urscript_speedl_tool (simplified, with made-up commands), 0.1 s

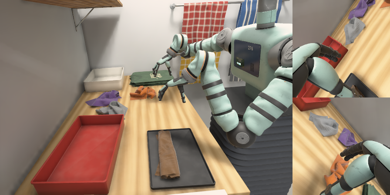R 82 303 946, 0 100 0, -100 0 -6, 78, tips 13 -6 105, 18 85 106, 3 84 105. L 96 323 655, -9 100 3, 97 9 -24, 81, tips 14 11 103, 18 -89 104, 4 -90 105. Base. Camera 1258, -2 43 90, 100 5 0

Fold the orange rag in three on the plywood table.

right: speedl(in_tool([0.000, 0.000, 0.000, 0.00, 0.00, 0.00]), a=5)
right: rq_move(8)
right: set_thumb([0.000, 0.000, 0.000])
right: set_index([0.000, 0.000, 0.000])
right: set_middle([0.000, 0.000, 0.000])
left: speedl(in_tool([0.000, 0.000, 0.000, 0.00, 0.00, 0.00]), a=5)
left: rq_move(0)
left: set_thumb([0.000, 0.000, 0.000])
left: set_index([0.000, 0.000, 0.000])
left: set_middle([0.000, 0.000, 0.000])
set_base([0.078, -0.146, 0.01])
